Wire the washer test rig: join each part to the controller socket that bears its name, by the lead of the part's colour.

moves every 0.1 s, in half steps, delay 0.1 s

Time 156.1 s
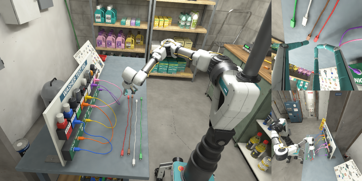C536 R491682497495586551400495498021t500460699i505503699m495500698e561593517

hold
hold
R501512497t500505500i497498500m503501501
R501524497
R501538497501502502500t500505500i497498500
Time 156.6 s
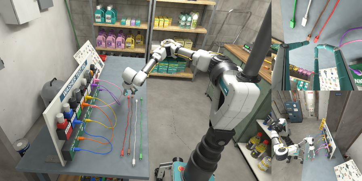C536 R491683497495586551400495498020t500461699i505503699m495500699e561594517

R499542498t500505500
R501540497t500505500
R501532497t500505500
R501520497500500500500t500505500
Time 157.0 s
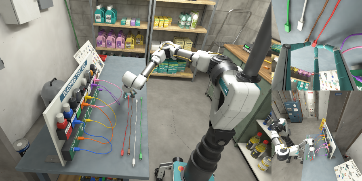C536 R490690497495586552400495499014t500469699i505503700m496500700e560597516

R501510497t500505500
Rt500505500
Rt500505500
R502500499t500504499i493496497m508498497
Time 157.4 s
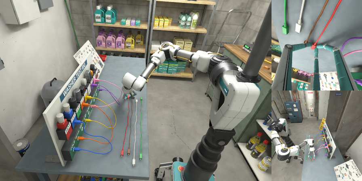C536 R490692497495586552400495499010t500475700i505503700m495501700e559599515

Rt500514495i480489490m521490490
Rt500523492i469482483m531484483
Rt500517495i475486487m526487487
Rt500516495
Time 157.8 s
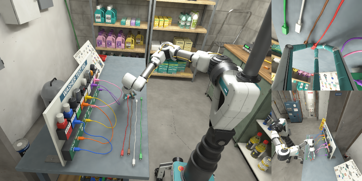C536 R490692497495586551400495499006t500479698i503501699m496500700e559599515

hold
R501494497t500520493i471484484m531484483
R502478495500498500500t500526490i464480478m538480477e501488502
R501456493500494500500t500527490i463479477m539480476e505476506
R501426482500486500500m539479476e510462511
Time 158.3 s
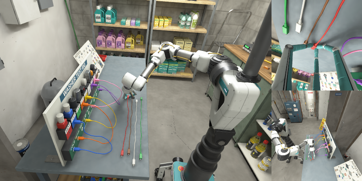C536 R490692497495586551400495499005t500480698i503501699m496500700e560598516

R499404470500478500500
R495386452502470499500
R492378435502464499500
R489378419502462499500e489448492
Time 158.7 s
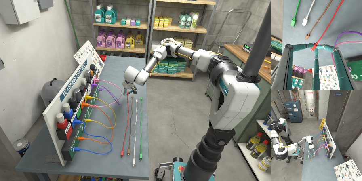C536 R489677492489586551401495486005t500480697i503501699m496501700e561592517

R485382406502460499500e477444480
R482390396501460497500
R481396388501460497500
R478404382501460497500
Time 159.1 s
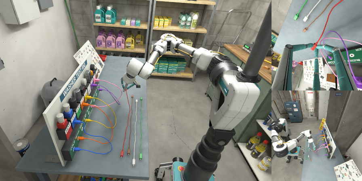C536 R486658477478585547407496465005t500480697i503501699m496501700e558583515

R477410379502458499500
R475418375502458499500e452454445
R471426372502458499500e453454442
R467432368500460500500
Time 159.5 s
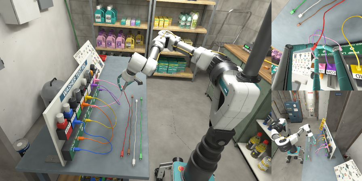C536 R481645458469585542417497444005t500480697i503501699m496501700e551576507

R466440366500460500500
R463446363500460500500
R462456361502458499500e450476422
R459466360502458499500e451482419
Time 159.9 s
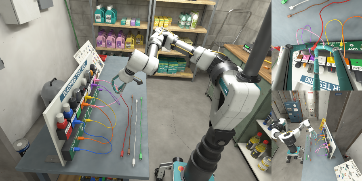C536 R475635436460585535431497428005t500480697i503501699m496501700e542570496

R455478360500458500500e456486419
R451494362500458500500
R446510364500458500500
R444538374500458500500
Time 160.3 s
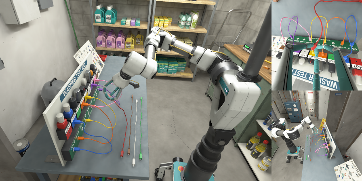C536 R467632413454585525449498414005t500480697i503501699m496501700e534567482

R439562387500460500500
R439586411500460500500t500528489i461478474m541478473
R441606435500458500500t500532487i456475470m545475469e478566471
R446624464500458500500t500536484i452473465m549473464e486574493
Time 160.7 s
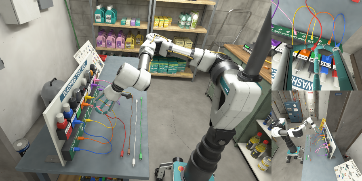C536 R457643396451586515470499405004t500481697i503502699m496501700e528573470

R449632486500458500500t500537484i451471463m551472462e493578510
R453628504500462500500t500537484e500576520
R458616513500466500500e506568522
R463596515501474502500e505558515
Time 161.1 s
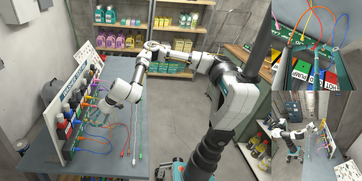C536 R448663393449586505491500400004t500482697i502502699m496501700e526584469

R467574513t500534486i454473466m548473465e503546505
R477546508t500526490i462477475m540478474
Rt500525491i463478477m539478476
R497506499498498501500
